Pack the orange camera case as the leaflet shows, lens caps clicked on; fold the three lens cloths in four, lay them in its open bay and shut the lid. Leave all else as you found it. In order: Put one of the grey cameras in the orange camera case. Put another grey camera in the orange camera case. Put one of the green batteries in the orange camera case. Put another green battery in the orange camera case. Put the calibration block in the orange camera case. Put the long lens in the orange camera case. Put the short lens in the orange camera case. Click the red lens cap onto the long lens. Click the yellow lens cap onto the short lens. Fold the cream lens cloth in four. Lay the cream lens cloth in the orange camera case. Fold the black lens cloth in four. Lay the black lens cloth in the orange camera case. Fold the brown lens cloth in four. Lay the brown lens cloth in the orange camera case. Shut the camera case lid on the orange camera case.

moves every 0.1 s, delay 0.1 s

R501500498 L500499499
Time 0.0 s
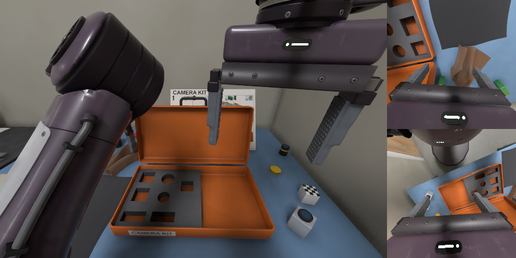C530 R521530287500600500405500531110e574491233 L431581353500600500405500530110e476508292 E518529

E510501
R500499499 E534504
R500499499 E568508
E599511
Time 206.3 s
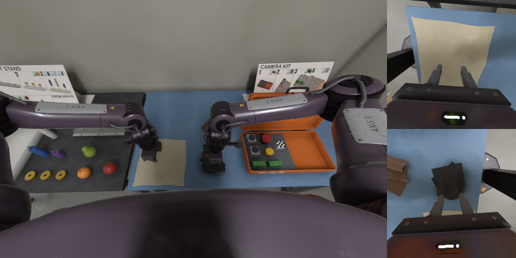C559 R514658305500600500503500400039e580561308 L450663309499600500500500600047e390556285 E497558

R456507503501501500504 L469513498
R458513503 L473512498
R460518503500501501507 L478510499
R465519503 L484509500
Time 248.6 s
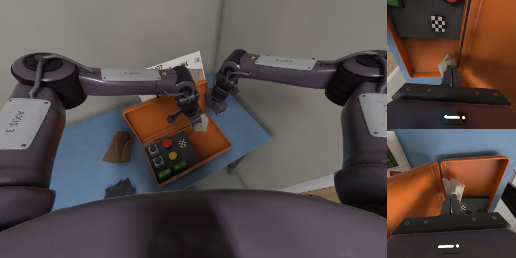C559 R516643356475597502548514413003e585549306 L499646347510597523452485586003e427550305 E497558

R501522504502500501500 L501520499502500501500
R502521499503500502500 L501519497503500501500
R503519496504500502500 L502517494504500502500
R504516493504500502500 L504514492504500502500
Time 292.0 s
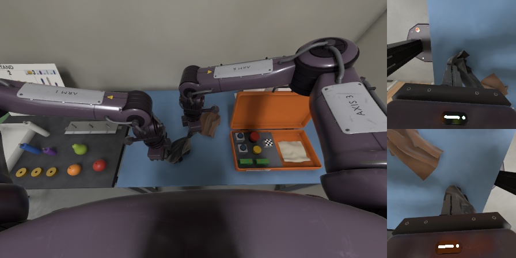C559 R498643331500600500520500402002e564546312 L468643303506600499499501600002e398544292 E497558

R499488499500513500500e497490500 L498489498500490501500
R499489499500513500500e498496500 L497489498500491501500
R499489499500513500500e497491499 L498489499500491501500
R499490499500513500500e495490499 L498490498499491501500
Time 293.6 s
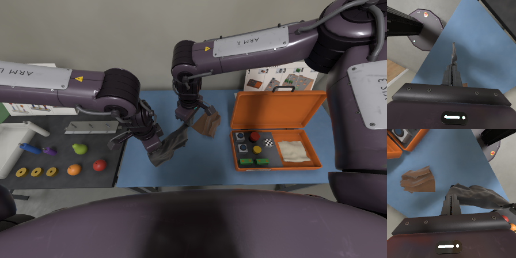C559 R495625331500600500443500418002e562530310 L464625302501600501444500583002e396529287 E497558

R500490500500512500500e497492498 L497490498500492501500
R500491500501511500500 L498491498500493501500e501490497
R500493500501509500500 L499493498500494501500e504489498
R501496498500505500500 L500495498500496501500e502490498
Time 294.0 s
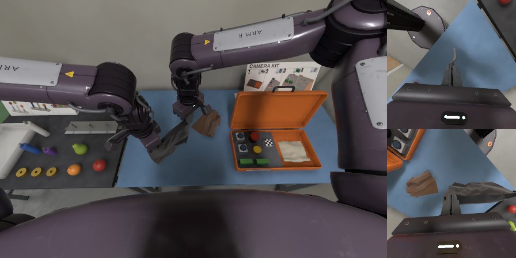C559 R495621331500600500429500430002e562527309 L462621301500600501434500575002e395527285 E497558

R501498499500502500500 L501497499
R501499499
hold
hold
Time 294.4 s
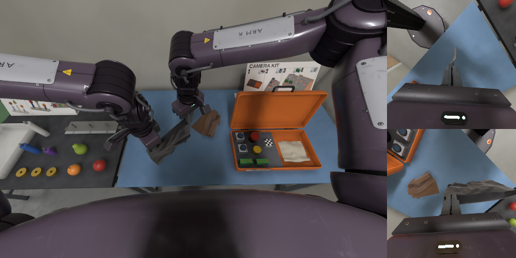C559 R495620331500600500427500432002e561527309 L462620301500600500432500574002e396524284 E497558

hold
hold
hold
hold
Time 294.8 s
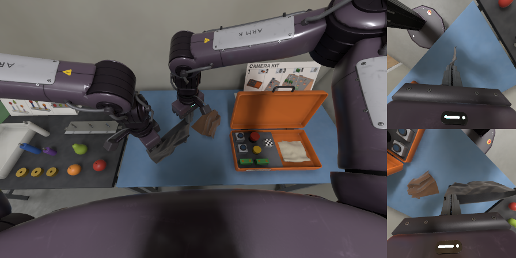C559 R495620331500600500427500432002e562527309 L462620301500600500432500574002e396524284 E497558

hold
hold
hold
hold
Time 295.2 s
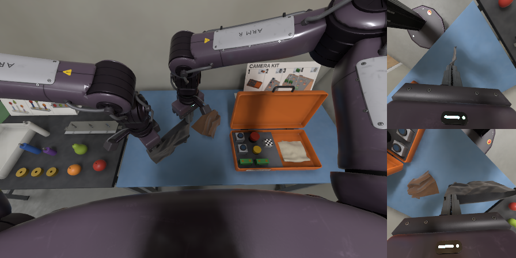C559 R495620331500600500427500432002e562527309 L462620301500600500432500574002e396524284 E497558

hold
R499499503 L497500505500502500500
R497500507 L493500513500504500500
R494501512500499500500 L489501521500506500500
R492501516 L486501527500508500500
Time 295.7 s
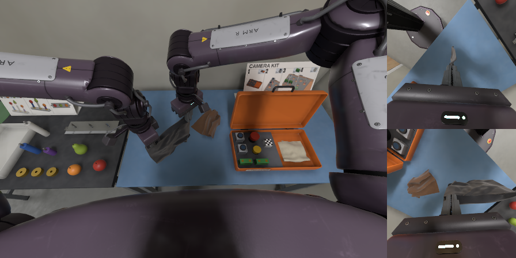C559 R493620334500600500427500432002e560527309 L460620306500600500436500577002e395524284 E497558

R490501519500499500500 L484501532500509500500
R490501522501498500500 L482501535500511500500e502499501
R490501522501498500500 L481501537501511500500e505498503
R489501521501498500500 L481501537501511501500
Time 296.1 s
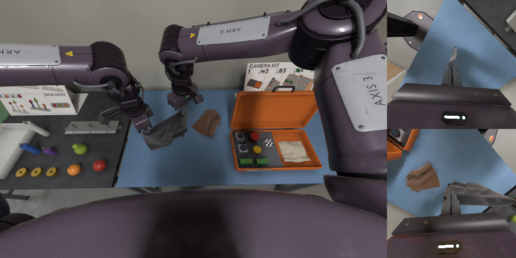C559 R488621344500600500429500430002e551529310 L451621323500600500450501587002e394525283 E497558

R490502521500498500500 L482501537501511501500
R490502522500498500500 L482501537501512500500
R490501522 L482501537500512500500
R490501521501498501500 L481501536500511500500e515500512
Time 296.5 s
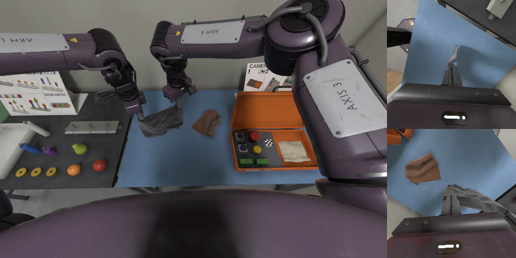C559 R483622353500600500431500428002e542531309 L443622338500600500464500593002e397525285 E497558

R491503517 L484503530501510500500e514500511
R494506511501499500500 L488505522501509501500e511504510
R499512498 L495512505501505501500e503512507
R503518487 L502518490e494517502
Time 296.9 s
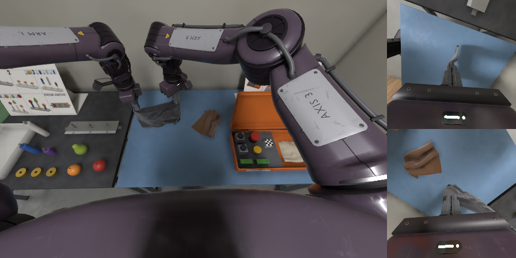C559 R480625360500600500432500426002e532535307 L436625350500600500478500598002e402526289 E497558

R506521481 L505521481
R507521478 L506520479
R506521477 L506520478501500500500
R506520478501499501500e513507504 L505520478
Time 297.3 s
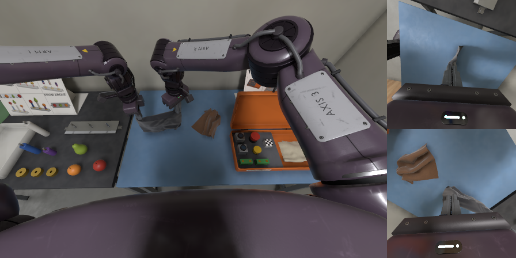C559 R481634352500600501432501426002e538538310 L438634343500600501478499598002e398532289 E497558

R506519477e512504503 L505520477501500500500
R506519477501500500500 L506519477502500500500
R506519477502501500500 L506519477
R507519476 L506519477501500500500e494515498
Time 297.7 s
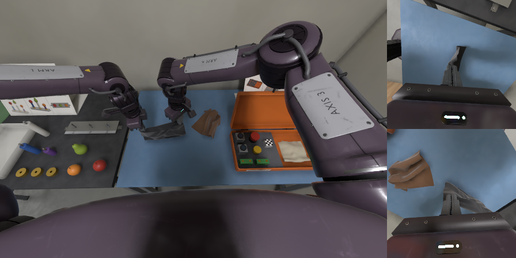C559 R483644342500600503433502426002e544540311 L440643333500600503478497598002e394536287 E497558

R507519477501500501500 L506519477502500501500e494519498
R506519478 L506519477e496518499
R506519478502500501500 L506518478501500500500e493520496
R506518479 L505518479502500500500e494519496
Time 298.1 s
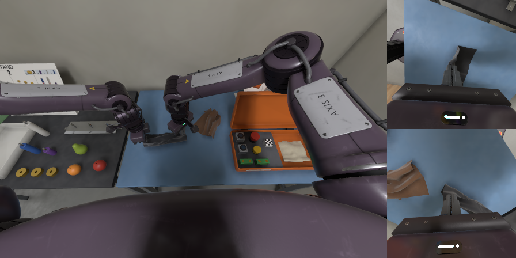C559 R486654332499600505432503426002e549546312 L442653322499600505478495597002e390546284 E497558

R505518479502500500500 L505518479
R505517480502500500500 L505517480502500501500
R505517480502500501500 L505517481502500501500
R506517480502500501500 L505518480502500500500
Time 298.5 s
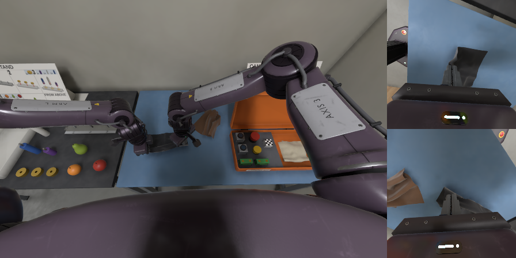C559 R488662323498600508432505426002e551551313 L444662314498600508478492597002e389551284 E497558

R506517480 L506517480502500500500
R505517480502500500500 L505516480502500500500e499516497
R505518480502500500500 L505517480502500500500e497519495
R505517481502500501500 L504517480502500501500e501517498
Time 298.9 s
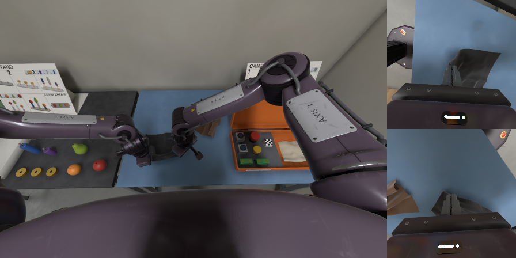C559 R489669316498599510433506426002e551555313 L446669306498599510478489597002e388555283 E497558

R504515482502500501500 L505515482503500501500
R505514483503500501500 L505513483
R504513483503500501500 L505512483502500500500e500515495
R505512483e504518497 L505513483503500501500e498518494
